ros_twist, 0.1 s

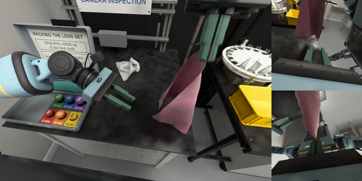R 405 -93 347, -62 8 -78, -14 -99 1, 2. L 395 60 172, -21 -89 -41, -97 23 0, 24. Base. Head 8 50. Camera 205 11 462, 64 9 -77, 14 -99 0

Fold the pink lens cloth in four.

right_twist: {linear: {x: 0.000, y: 0.000, z: 0.000}, angular: {x: 0.00, y: 0.00, z: 0.00}}
right_gripper: {position: 0.000}
left_twist: {linear: {x: -0.048, y: -0.052, z: 0.007}, angular: {x: 0.14, y: -0.10, z: 0.38}}
left_gripper: {position: 0.024}
cmd_vel: {linear: {x: 0.000, y: 0.000}, angular: {z: 0.00}}
head: {pan: 0.00, tilt: 0.00}
